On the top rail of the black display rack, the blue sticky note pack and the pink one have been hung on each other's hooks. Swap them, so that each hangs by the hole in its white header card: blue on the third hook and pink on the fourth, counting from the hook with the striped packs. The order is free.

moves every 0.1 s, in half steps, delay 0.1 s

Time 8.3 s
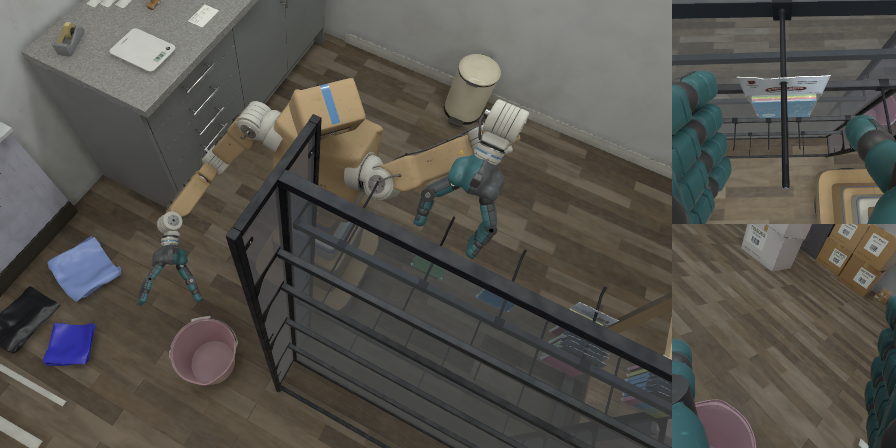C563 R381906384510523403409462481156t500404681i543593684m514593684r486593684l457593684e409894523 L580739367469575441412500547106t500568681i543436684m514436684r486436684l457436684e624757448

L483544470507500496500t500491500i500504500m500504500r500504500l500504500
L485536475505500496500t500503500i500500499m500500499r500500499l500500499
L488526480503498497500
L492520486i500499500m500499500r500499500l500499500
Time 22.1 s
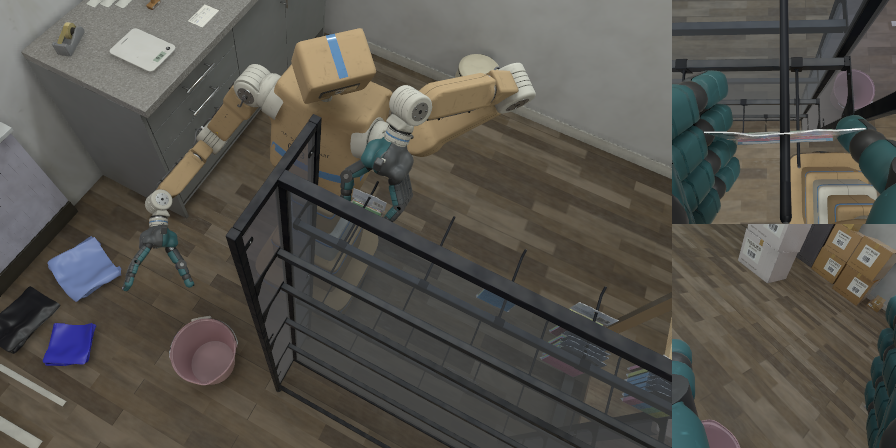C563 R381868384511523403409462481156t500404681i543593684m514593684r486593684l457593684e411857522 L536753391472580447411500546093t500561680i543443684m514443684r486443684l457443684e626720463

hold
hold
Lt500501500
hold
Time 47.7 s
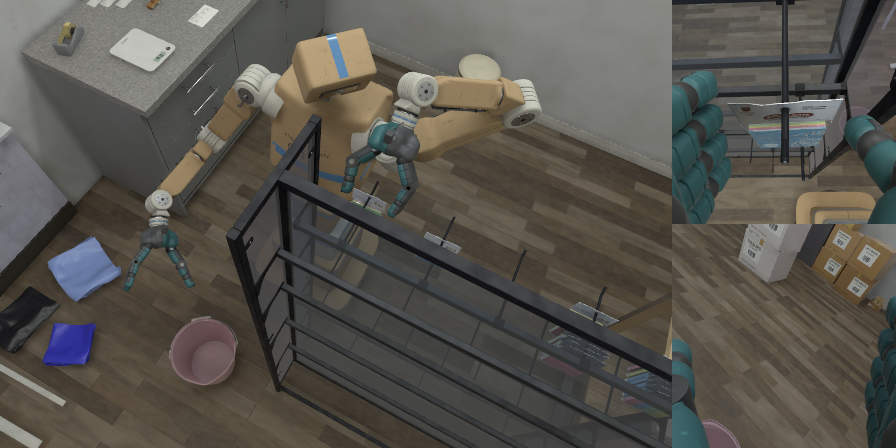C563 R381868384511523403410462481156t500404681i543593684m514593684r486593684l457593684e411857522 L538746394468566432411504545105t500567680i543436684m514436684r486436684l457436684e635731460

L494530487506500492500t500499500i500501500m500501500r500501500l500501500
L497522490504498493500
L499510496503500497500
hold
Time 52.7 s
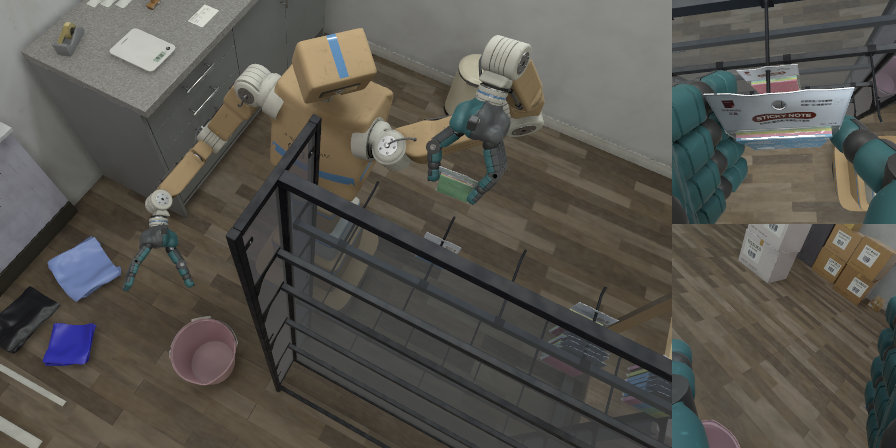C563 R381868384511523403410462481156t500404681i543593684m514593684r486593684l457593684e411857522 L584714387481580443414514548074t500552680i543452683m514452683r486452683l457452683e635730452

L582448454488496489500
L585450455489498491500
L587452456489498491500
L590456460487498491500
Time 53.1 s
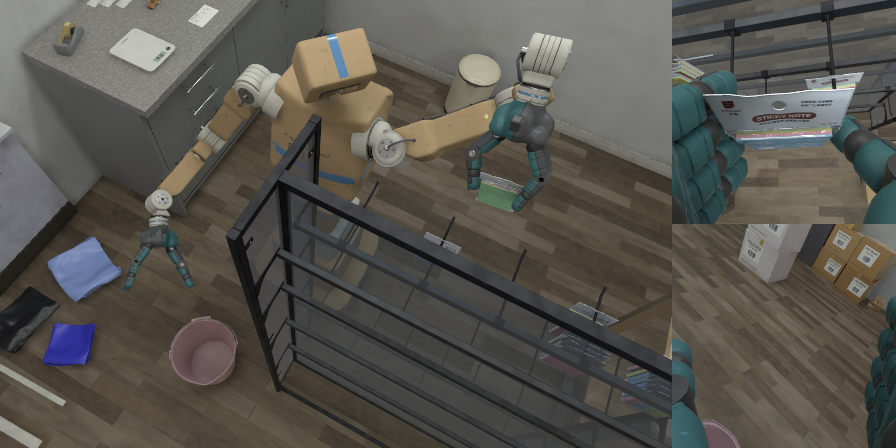C563 R381868384511523403410462481156t500404681i543593684m514593684r486593684l457593684e411857522 L602704376486577438415522547074t500552680i543452683m514452683r486452683l457452683e632725452

L591458462487498491500
L589460462487498491500
L582464466489496491500
L563472474491496492500
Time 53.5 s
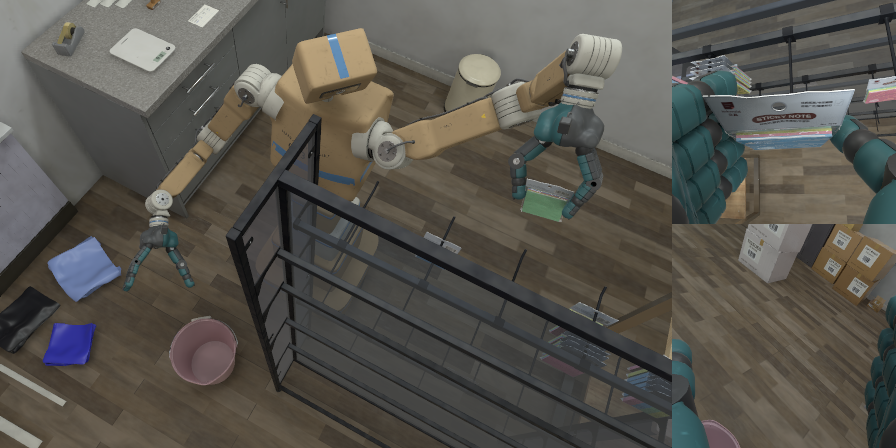C563 R381868384511523403410462481156t500404681i543593684m514593684r486593684l457593684e411857522 L624695366490573433416530546074t500552680i543452683m514452683r486452683l457452683e626719450

L543478484
L521486494495498495500
L506492500
L501496502498498499500
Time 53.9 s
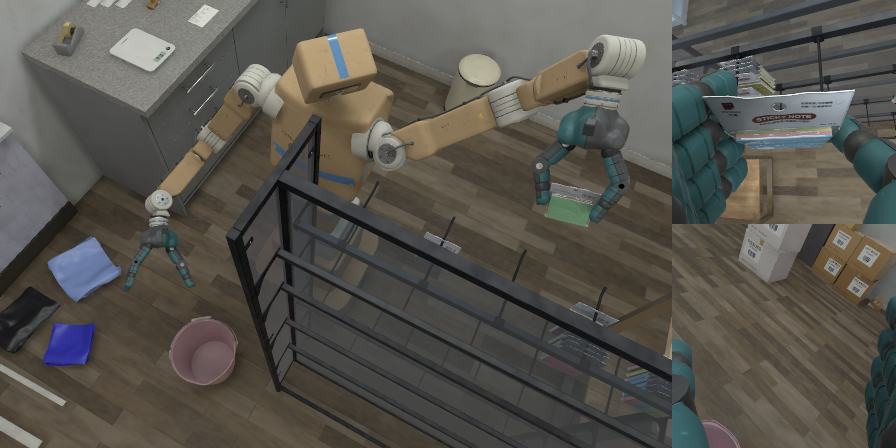C563 R381868384511523403410462481156t500404681i543593684m514593684r486593684l457593684e411857522 L630693364492571430417534544074t500552680i543452683m514452683r486452683l457452683e624717449

hold
R499498502
R499504502e499506496 L499502504e497504497
R499514502e499516496 L499512504e497514497
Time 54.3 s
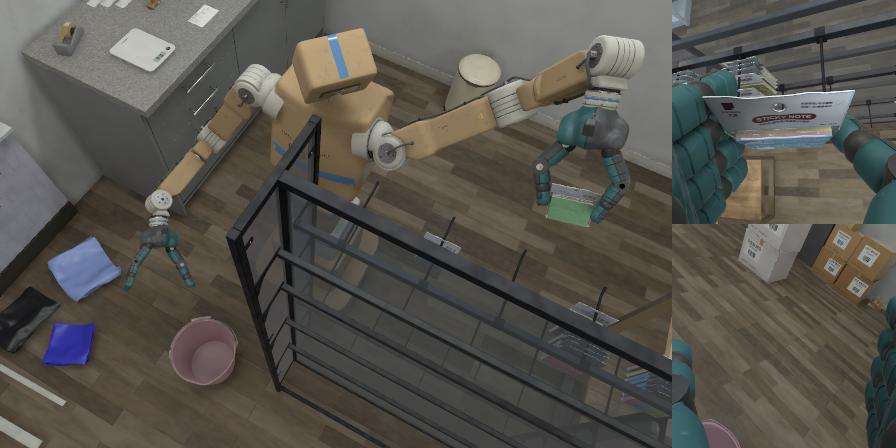C563 R381869384511523403410462481156t500404681i543593684m514593684r486593684l457593684e411857522 L630694363493571430417534544074t500552680i543452683m514452683r486452683l457452683e624718449

R499524502e499528498 L497522505e497524497
R499532502e499536498 L497532503e496534495
R501542502e499542498 L499542502e500544494
R501550502e503546497 L499550502e508554491
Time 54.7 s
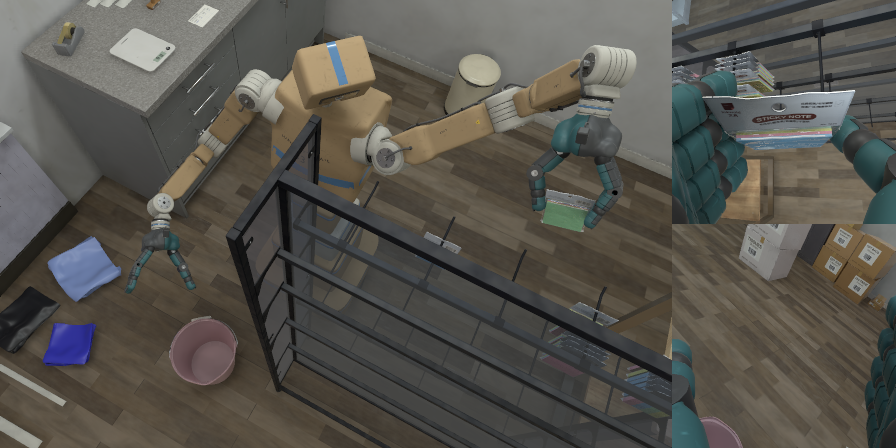C563 R381875384511524403410462481156t500404681i543593684m514593684r486593684l457593684e411862522 L630700363493571430417534544074t500552680i543452683m514452683r486452683l457452683e624723448

R499552502e503546497 L497550505e510556491
R499544504e499542498 L499542504e502546493
R499540504e498542499 L497538505e496540493
R499540502e497542497 L497538505502500499500e494540493
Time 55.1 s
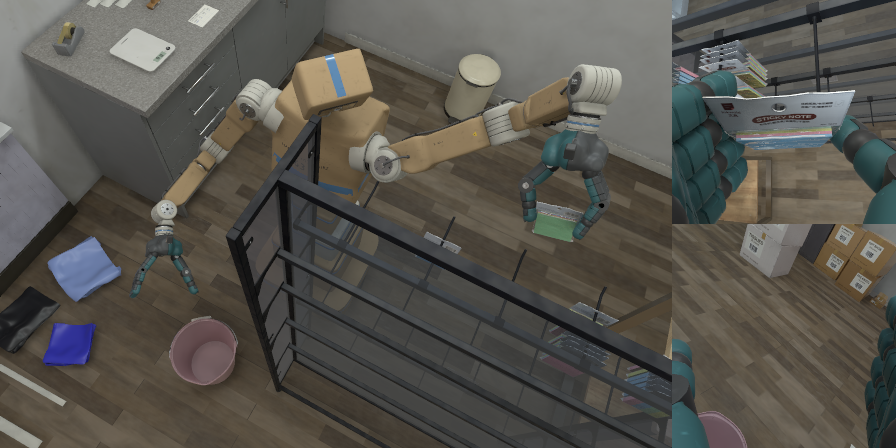C563 R381886384511523403410462481156t500404681i543593684m514593684r486593684l457593684e411872522 L630711363493571430417534543074t500552680i543452683m514452683r486452683l457452683e626735447

R499538502e497540497 L497536505e494538493
R501536502e497540497 L499538502e498540492
R501536502e498540499 L499536504e496540493
R499538502e497540497 L499538504e498542492
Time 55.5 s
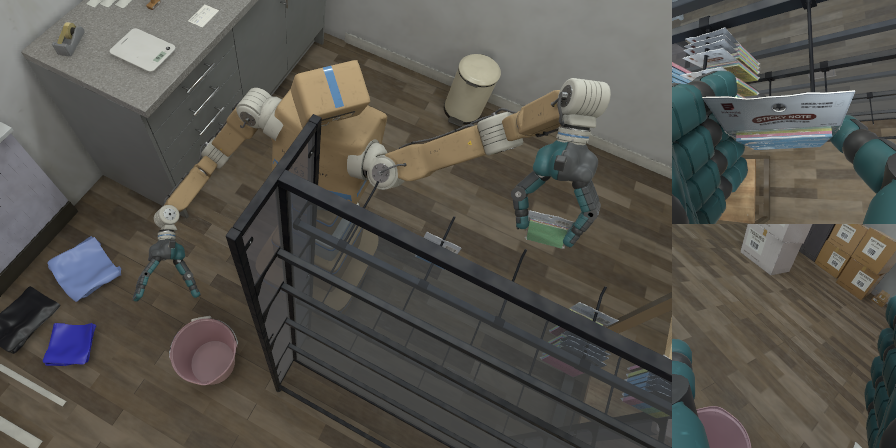C563 R381896384511523403410462481156t500404681i543593684m514593684r486593684l457593684e411883522 L630721363493572431417534544074t500552680i543452683m514452683r486452683l457452683e626746446

R499536502e497540497 L499534504e496540495
R499538502e498540499 L499536502e498542492
R501536502e498540499 L499534504e496538493
R501534502e496540499 L499534504e496538493
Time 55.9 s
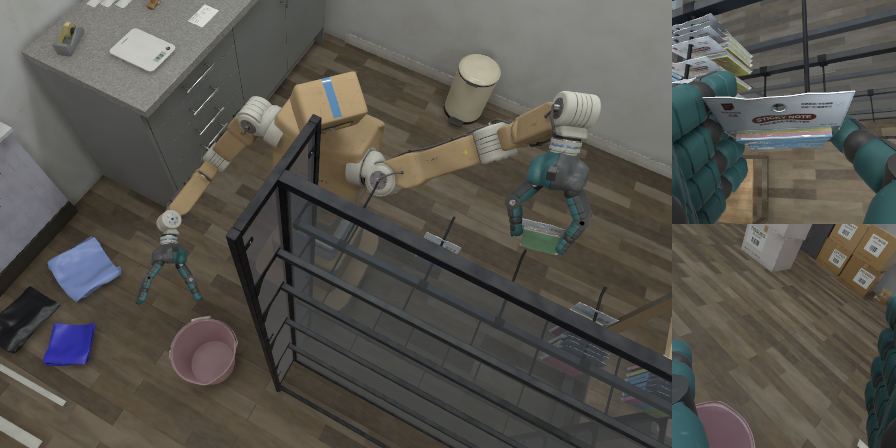C563 R381904385511523403410462481156t500404681i543593684m514593684r486593684l457593684e410889522 L630728363493572431417534544074t500552680i543452683m514452683r486452683l457452683e625753445

R499534502e496540499 L499534504e494538493
R499536502e496540499 L497536505e496540493
R501538502e498540499 L497538505e498544492
R501536502e495540497 L499536504e498542492
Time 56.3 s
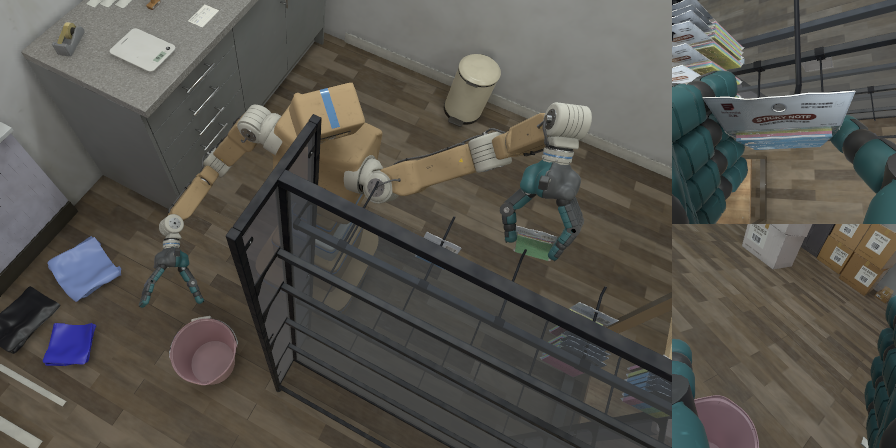C563 R381912385511524403410462481156t500404681i543593684m514593684r486593684l457593684e409898523 L630737363493572431417534544074t500552680i543452683m514452683r486452683l457452683e625762444

R499534502e495538497 L501536504e496540493
R498528501e491536498 L500530506e490534495
R498520501e490534501 L500520506e480522497
R499510502e492522500 L500508506e485512498
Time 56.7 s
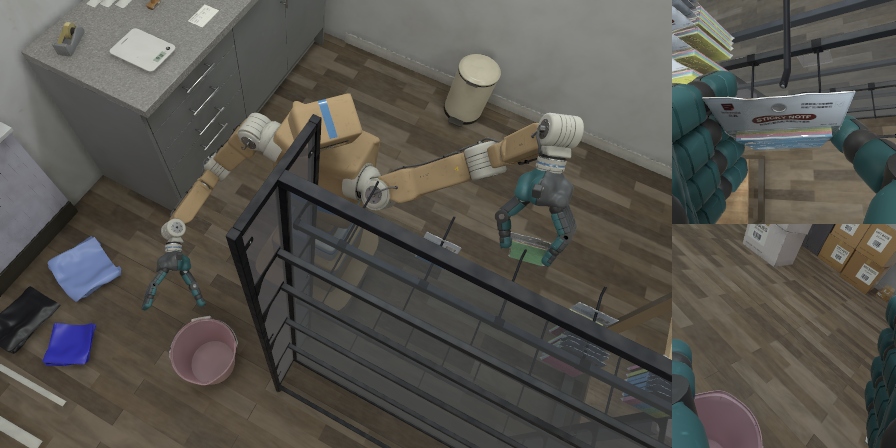C563 R381920384511523403410462481156t500404681i543593684m514593684r486593684l457593684e408906523 L630745363493572431417534544074t500552680i543452683m514452683r486452683l457452683e624770443

R501500502 L500498506
hold
R501498502
L499500502498500501500
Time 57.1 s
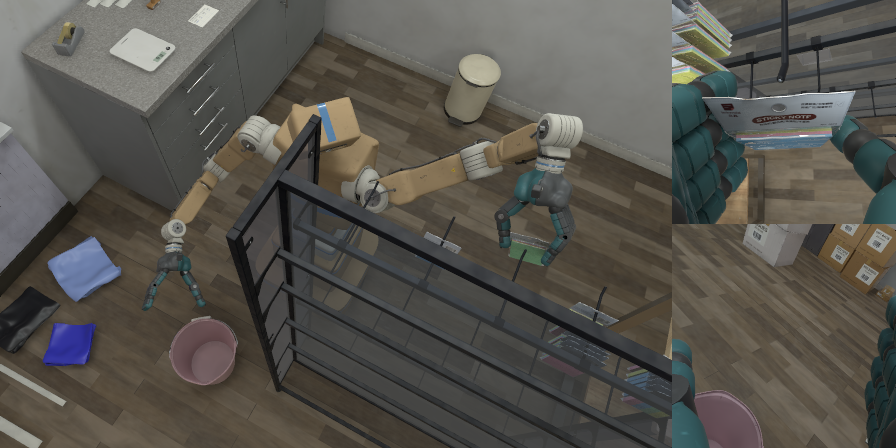C563 R381920384511523403410462481156t500404681i543593684m514593684r486593684l457593684e407908524 L630745364493572431417534544074t500552680i543452683m514452683r486452683l457452683e622771444

L497498503
L496498499
L494502493
L492506488
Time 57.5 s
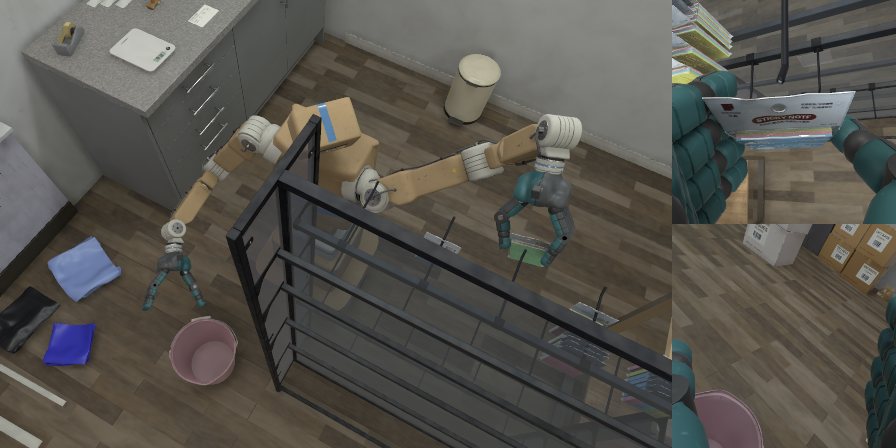C563 R381920384511523403410462481156t500404681i543593684m514593684r486593684l457593684e407908524 L630746363493571430417534543074t500552680i543452683m514452683r486452683l457452683e623773443

L492506486
L493504490
L495500497498500501500
hold
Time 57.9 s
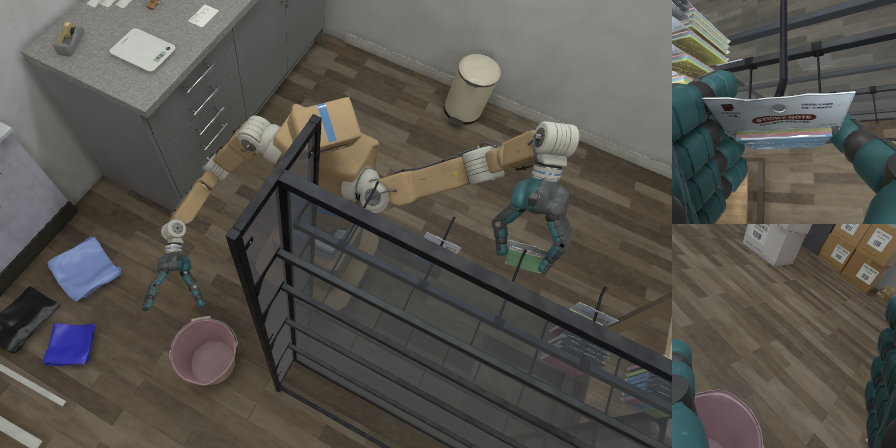C563 R381921384511523403410462481156t500404681i543593684m514593684r486593684l457593684e407908524 L628747360493571430417534543074t500552680i543452683m514452683r486452683l457452683e624774442

L499496504
hold
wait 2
L497496505
hold
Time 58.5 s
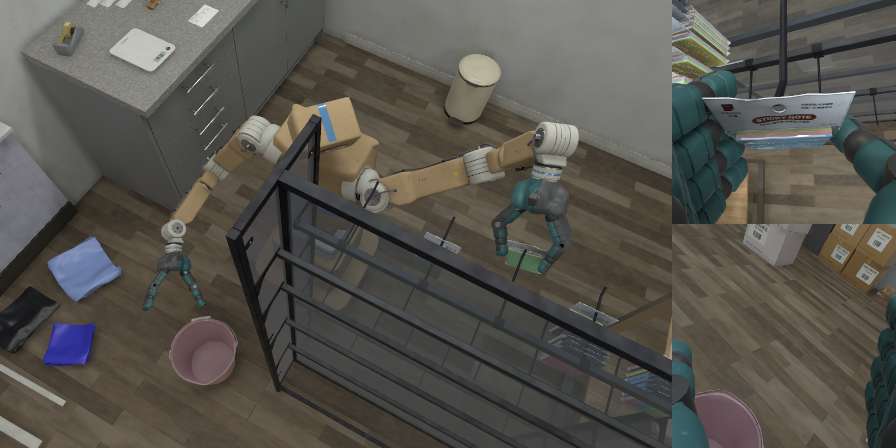C563 R381921384511523403410462481156t500404681i543593684m514593684r486593684l457593684e407908524 L628747360492571430417534543074t500552680i543452683m514452683r486452683l457452683e624774441

L497496505
hold
hold
L500498500
L501500496502498499500
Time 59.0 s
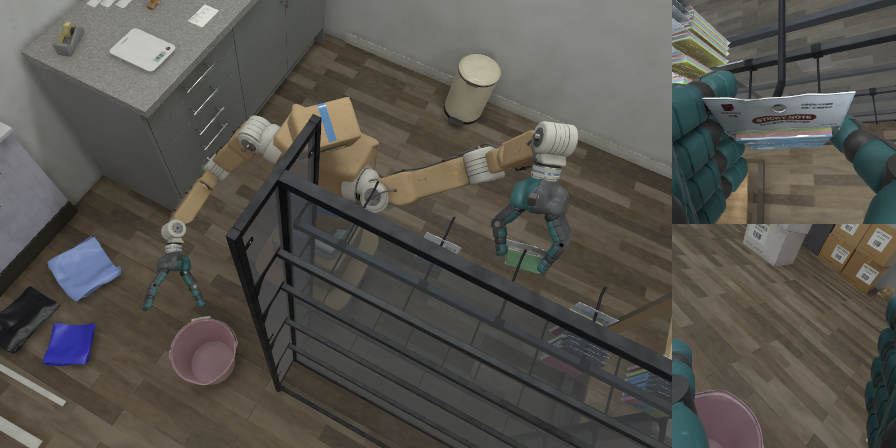C563 R381921384511523403410462481156t500404681i543593684m514593684r486593684l457593684e407908524 L628747360492571430417534543074t500552680i543452683m514452683r486452683l457452683e624774442

L500504492
L495506491
L493508490
L493508490
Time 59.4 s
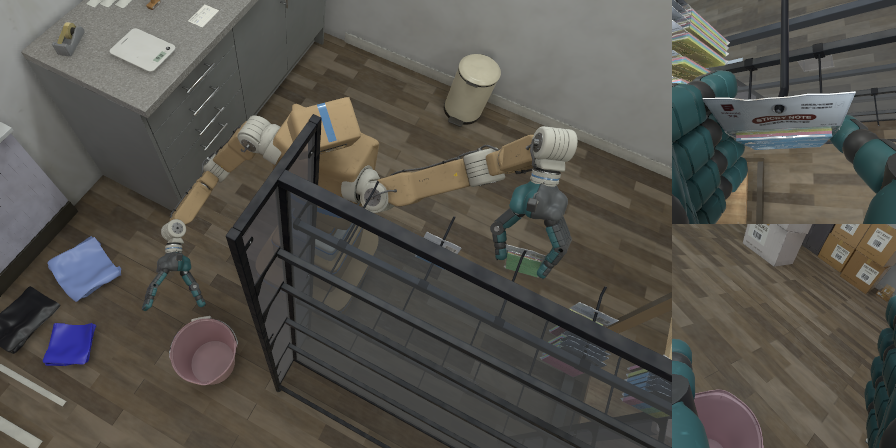C563 R381921384511523403410462481156t500404681i543593684m514593684r486593684l457593684e407908524 L628749357493571430416534543074t500552680i543452683m514452683r486452683l457452683e625775440

L490508488499502502500
L487506489498502509500
L487504489500502515500
L486500487501502518500
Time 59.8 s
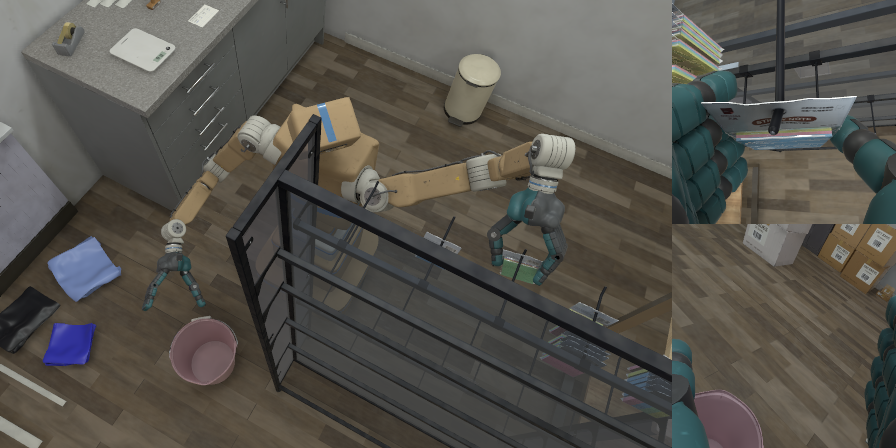C563 R381921384511523403410462481156t500404681i543593684m514593684r486593684l457593684e407908524 L626751354490571430415530543074t500552680i543452683m514452683r486452683l457452683e627777438

L479498477504500522500
L472496466508500521500
L471496463508500521500
L471498465505500519500
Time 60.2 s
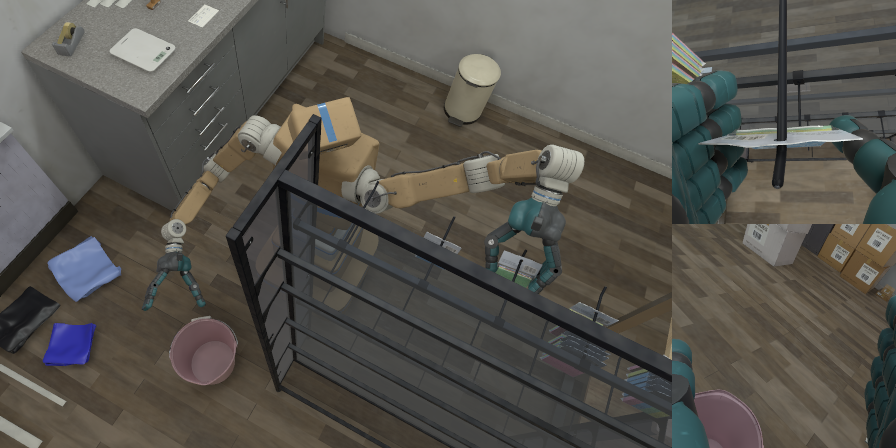C563 R381921384510523403410462481156t500404681i543593684m514593684r486593684l457593684e407908524 L621752347478572434412515545074t500552680i543452683m514452683r486452683l457452683e623774435

L477500469503500512500
L481502476
L492500494499500502500
L503498510
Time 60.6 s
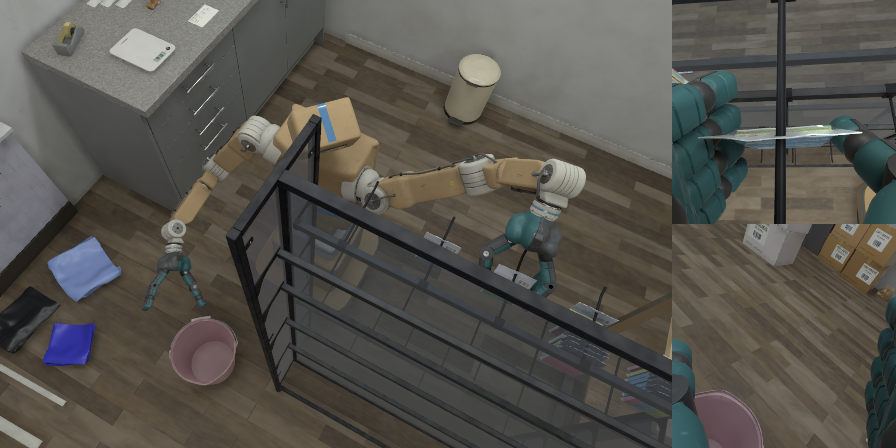C563 R381921384511523403410462481156t500404681i543593684m514593684r486593684l457593684e407908524 L616753341473572436411507545074t500552680i543452683m514452683r486452683l457452683e619771432

L506496515
hold
hold
hold
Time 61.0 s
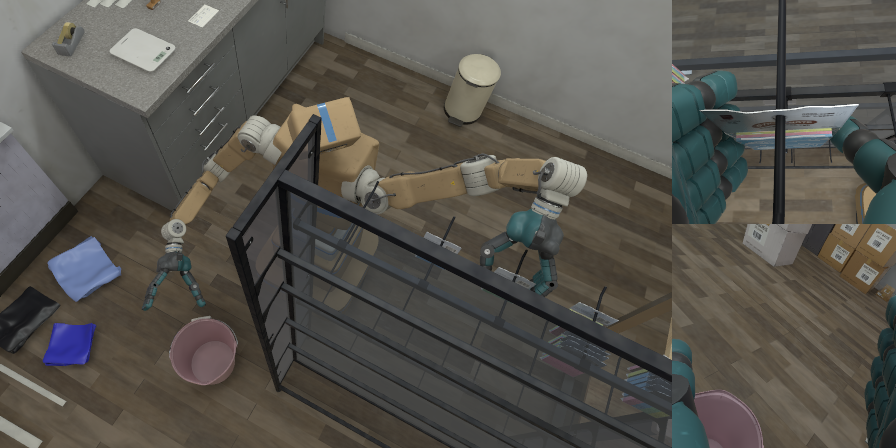C563 R381921385511523403410462481156t500404681i543593684m514593684r486593684l457593684e407908524 L617753342472571435411507545074t500552680i543452683m514452683r486452683l457452683e620772432

hold
hold
Lt500493500i500503500m500503500r500503500l500503500
Lt500499500i500501500m500501500r500501500l500501500
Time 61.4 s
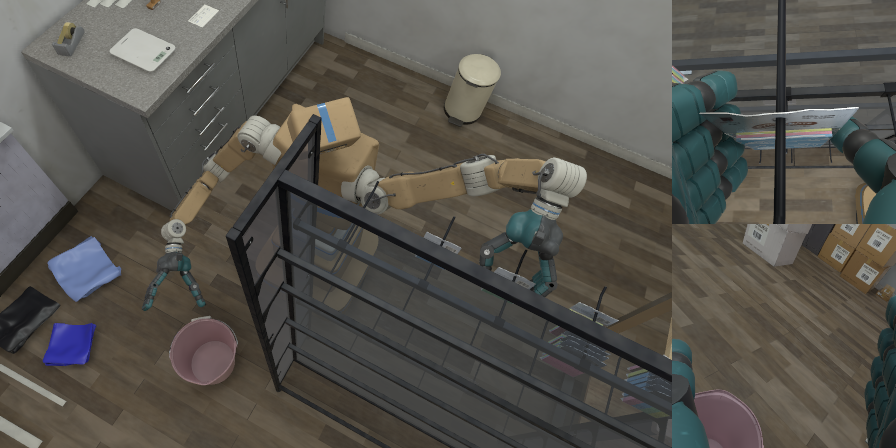C563 R381921384511523403410462481156t500404681i543593684m514593684r486593684l457593684e407908524 L617753342472571435411507545075t500553680i543452683m514452683r486452683l457452683e620772432

Lt500501500i500499500m500499500r500499500l500499500
Lt500501500i500498500m500498500r500498500l500498500
Lt500501500i500497500m500497500r500497500l500497500
Lt500502500i500497500m500497500r500497500l500497500
Lt500508500i500492500m500492500r500491500l500492500
Lt500513500i500488500m500488500r500488500l500488500
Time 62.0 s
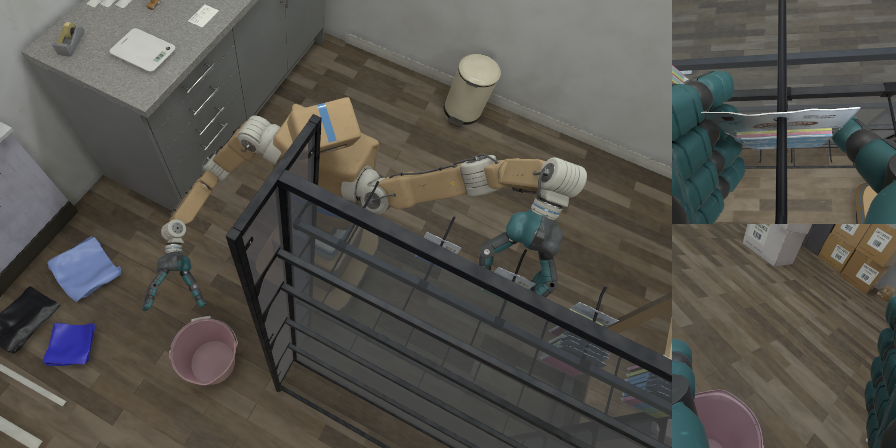C563 R381921384511523403410462481156t500404681i543593684m514593684r486593684l457593684e407908524 L617753342472571435411507545080t500555680i543449683m514449683r486449683l457449683e620772432

Lt500510500
hold
hold
Lt500501500
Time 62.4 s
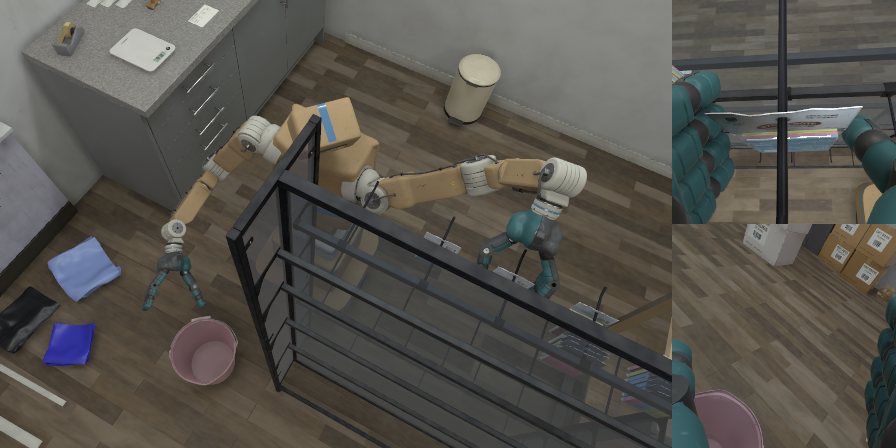C563 R381921384511523403410462481156t500404681i543593684m514593684r486593684l457593684e407908524 L617753342472571435411507545101t500565680i543438683m514438683r486438683l457438683e620772432

hold
hold
hold
hold
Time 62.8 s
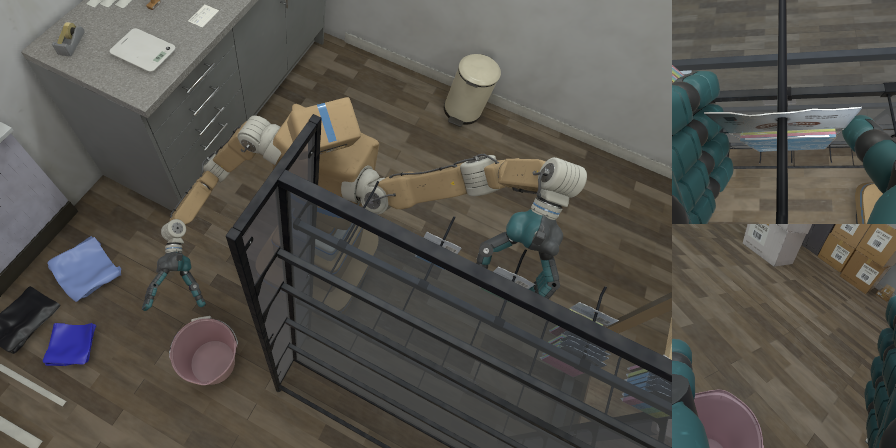C563 R381921384511523403410462481156t500404681i543593684m514593684r486593684l457593684e407908524 L617753342472571435411507545102t500565680i543438683m514438683r486438683l457438683e620772432

hold
hold
hold
hold
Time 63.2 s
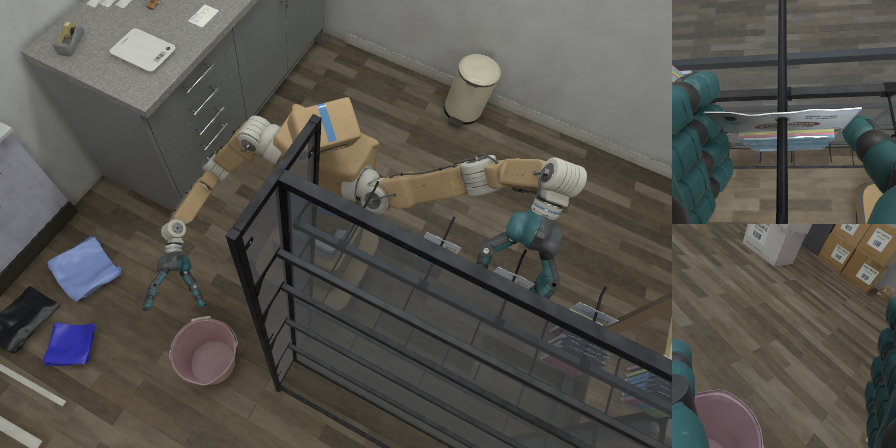C563 R381921384511523403410462481156t500404681i543593684m514593684r486593684l457593684e407908524 L617753342472571435411507545102t500565680i543438683m514438683r486438683l457438683e620772432

hold
L507488517496500501500t500501500i500499500m500499500r500499500l500499500
L516476533493500504500t500507500i500493500m500493500r500493500l500493500
L526462555488498508500t500512500i500488500m500488500r500488500l500488500
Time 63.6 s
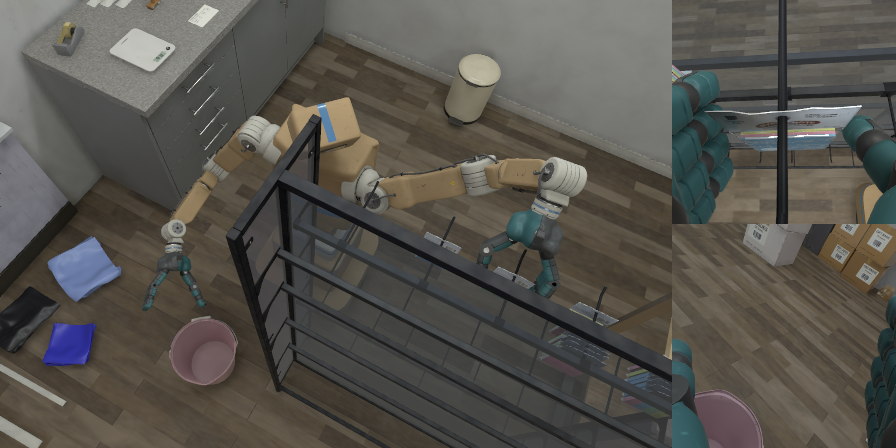C563 R381921384511523403410462481156t500404681i543593684m514593684r486593684l457593684e407908524 L618752344472570434411507545103t500566680i543437683m514437683r486437683l457437683e621773433

L534454569484498509500t500517500i500485500m500485500r500485500l500485500
L540448582480498512500t500517500i500483500m500483500r500483500l500483500
L543448584480498512500t500514500i500488500m500488500r500488500l500488500
L540452580480498512500
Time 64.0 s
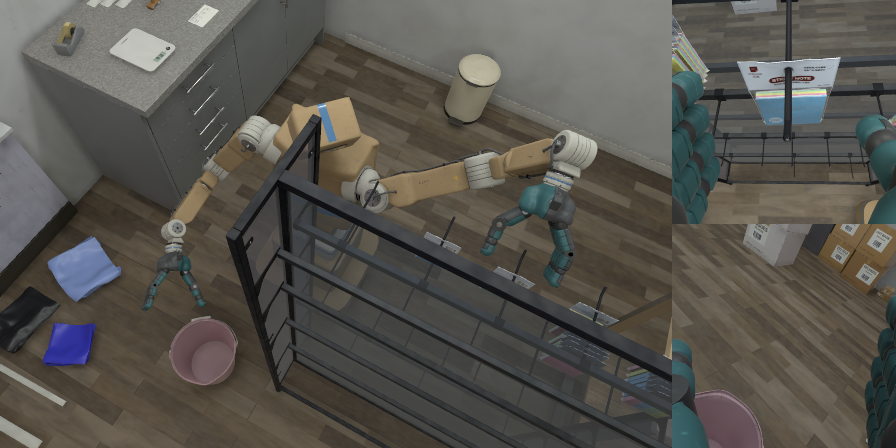C563 R381920385511523403410462481156t500404681i543593684m514593684r486593684l457593684e407908524 L626742358468558425410505543138t500582681i543419684m514419684r486419684l457419684e626776441

L535458571482498511500
L526468555488498508500
L515478539491498507500
L505488519
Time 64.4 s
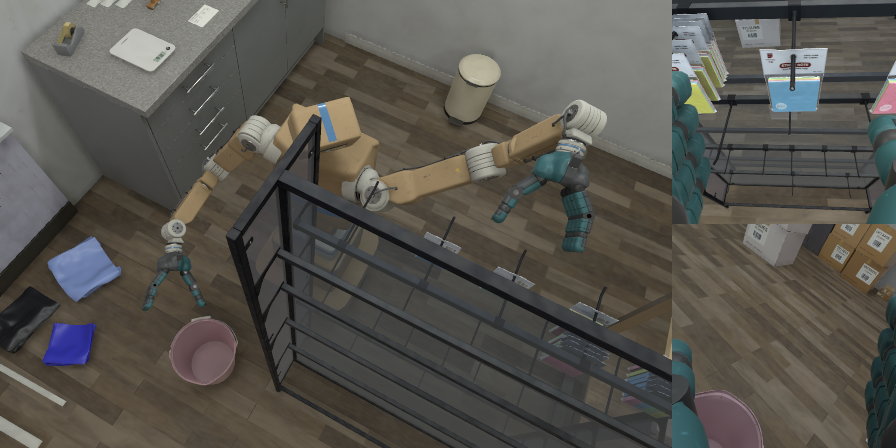C563 R381920384511523403410462481156t500404681i543593684m514593684r486593684l457593684e407908524 L633734371465547419409504541148t500589681i543415684m514415684r486415684l457415684e627777446

hold
L499496502
hold
hold
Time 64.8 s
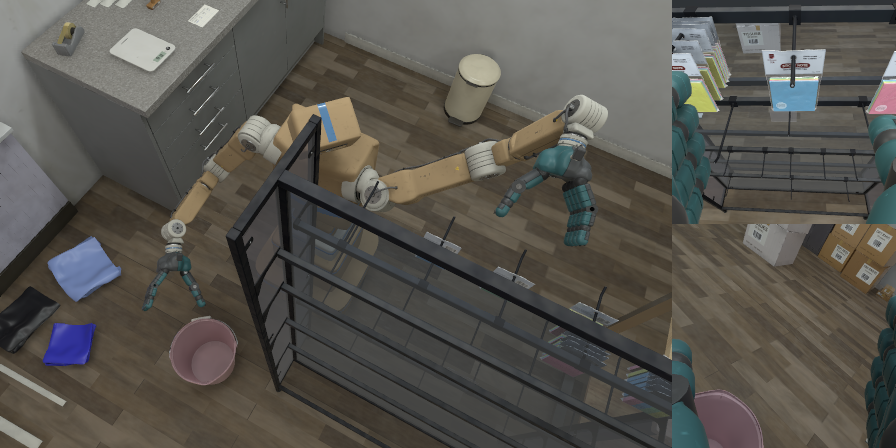C563 R381921384511523403410462481156t500404681i543593684m514593684r486593684l457593684e407908523 L633733373465545418409503541148t500589681i543415684m514415684r486415684l457415684e627777447

hold
hold
hold
hold
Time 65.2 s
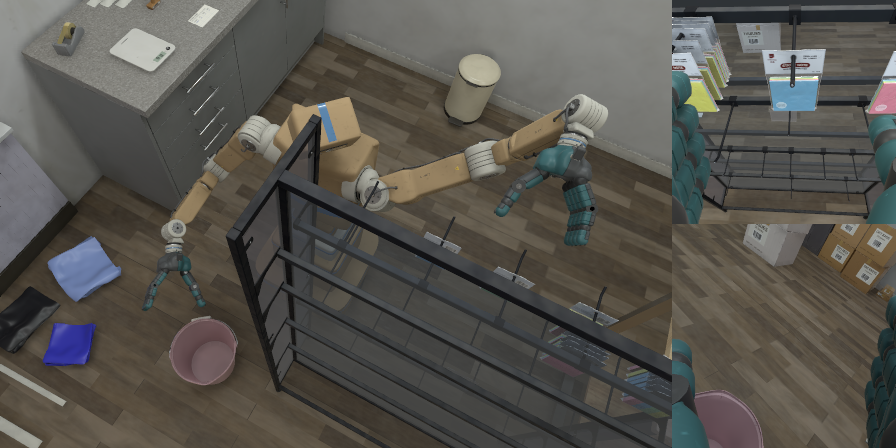C563 R381921384511523403410462481156t500404681i543593684m514593684r486593684l457593684e407908523 L634733373465545418409503541148t500589681i543415684m514415684r486415684l457415684e627777447

hold
hold
hold
hold
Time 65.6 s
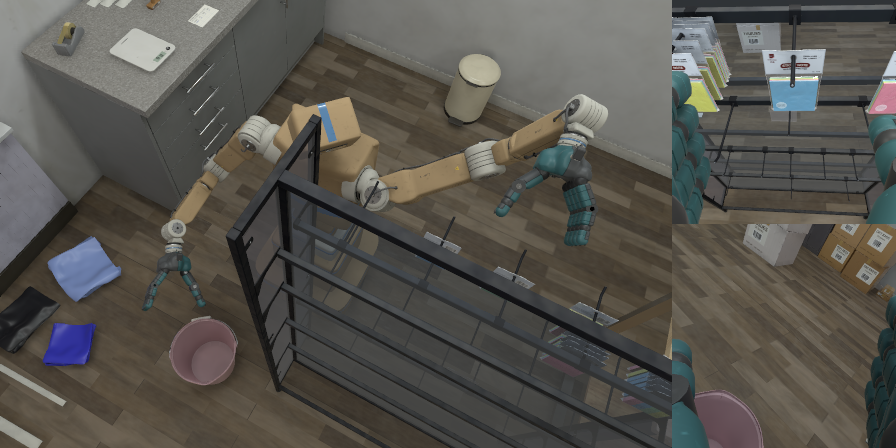C563 R381921384511523403410462481156t500404681i543593684m514593684r486593684l457593684e407908523 L634733373465545418409503541148t500589681i543415684m514415684r486415684l457415684e627777447

done
